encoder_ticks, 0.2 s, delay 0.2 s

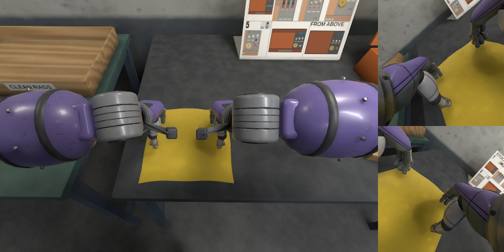R joints 99 44 -91 131 31 -84 86, 448 -78 34, 2 0 -100, 100 8 2, 67, tips 15 6 125, 21 88 125, 4 88 126, -13 88 121. L joints 88 45 -79 131 29 -87 77, 448 86 33, 1 0 -100, -100 9 -1, 67, tips 15 -5 125, 21 -88 125, 4 -88 125, -13 -88 121. Torso joints 390. Base. Head 0 54. Camera 172 0 440, 59 0 -81, 0 -100 0
3177,2549,1007,3540,2399,1092,3022,67,15,6,125,21,88,125,4,88,126,-13,88,121,3050,2558,1151,3542,2379,1054,2922,67,15,-5,125,21,-88,125,4,-88,125,-13,-88,121,390,0,0,2048,2048,2663

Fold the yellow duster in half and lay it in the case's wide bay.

3154,2546,997,3527,2369,1106,3026,67,15,6,125,21,88,125,4,88,126,-13,89,121,3028,2558,1140,3529,2350,1073,2924,68,15,-5,125,21,-88,125,4,-88,125,-13,-88,121,390,0,0,2048,2047,2662
